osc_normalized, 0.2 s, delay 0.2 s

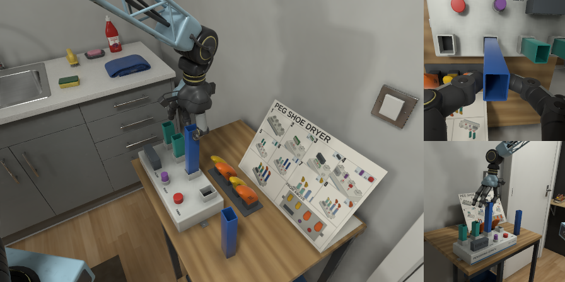R 582 -271 268, 6 11 -99, 77 63 12, 22, tips 0 -23 174, 30 95 176, 0 22 177, -30 95 176. Base. Camera -33 -448 753, 75 15 -64, 17 -99 -3

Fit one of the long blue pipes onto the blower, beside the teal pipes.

[0.005, 0.021, -0.026, -0.029, 0.011, 0.000, 0.91, 0.000, 0.000, 0.000, 0.000, 0.000, 0.000, 0.000, 0.000, 0.000, 0.000, 0.000, 0.000, 0.000, 0.000, 0.000]
